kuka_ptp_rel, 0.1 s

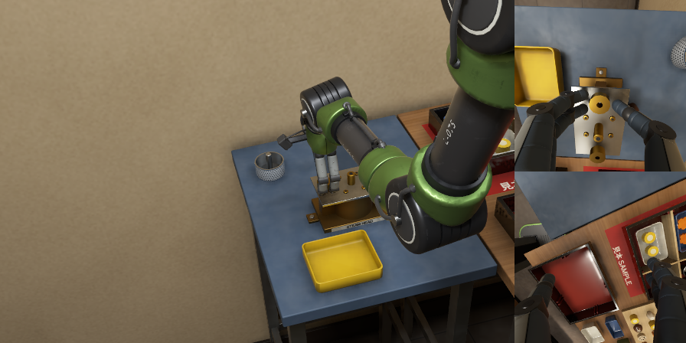R joints -27 50 30 19 -116 30, 587 71 195, 0 0 -100, 100 0 0, 126, tips 0 -75 146, 12 74 147, -12 74 147. L joints 25 12 78 8 -52 167, 560 432 99, -2 0 -100, 97 25 -2, 35, tips 0 26 146, 12 -25 147, -12 -25 147. Torso joints 833. Base. Camera -458 370 965, 76 15 -63, 10 -99 -11

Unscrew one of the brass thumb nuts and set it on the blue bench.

R: PTP_REL {A1 -0.01, A2 0.03, A3 -0.06, A4 0.00, A5 0.03, A6 0.00}
L: PTP_REL {A1 1.31, A2 0.66, A3 -0.93, A4 8.40, A5 -2.23, A6 -13.97}
